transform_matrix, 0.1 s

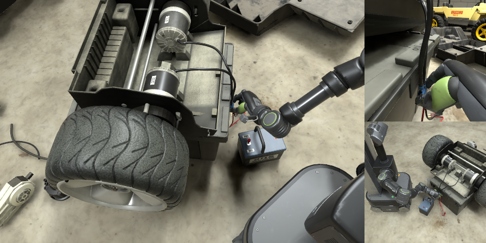R 526 -115 233, 55 35 -76, 65 -75 13, 8, tips 15 33 113, 19 64 112, 7 51 61, -12 48 55, -26 45 51. Camera 172 295 1119, 42 -23 -88, -63 -77 -10
matrix: 0.521 0.651 0.552 0.526 0.567 -0.747 0.347 -0.115 0.638 0.132 -0.758 0.233; gripper: 0.008; thumb: 0.015 0.033 0.113; index: 0.019 0.064 0.112; middle: 0.007 0.051 0.061; ring: -0.012 0.048 0.055; little: -0.026 0.045 0.051

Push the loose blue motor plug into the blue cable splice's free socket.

matrix: 0.521 0.652 0.551 0.524 0.568 -0.746 0.346 -0.116 0.637 0.133 -0.759 0.233; gripper: 0.000; thumb: 0.019 0.056 0.104; index: 0.021 0.049 0.108; ring: -0.012 0.047 0.055
